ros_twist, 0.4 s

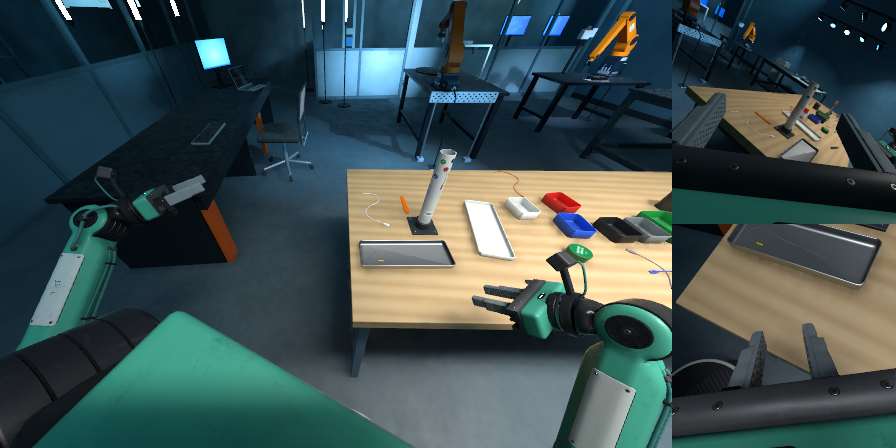R 497 -156 140, 37 63 -68, 86 -51 0, 37. L 407 538 292, 84 -53 15, -55 -77 34, 110. Base. Camera 127 37 596, 66 31 -68, 42 -91 0

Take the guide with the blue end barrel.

right_twist: {linear: {x: 0.000, y: 0.000, z: 0.000}, angular: {x: 0.00, y: 0.00, z: 0.00}}
right_gripper: {position: 0.037}
left_twist: {linear: {x: 0.173, y: -0.045, z: 0.055}, angular: {x: -0.38, y: -0.13, z: -0.09}}
left_gripper: {position: 0.110}
cmd_vel: {linear: {x: 0.000, y: 0.000}, angular: {z: 0.000}}
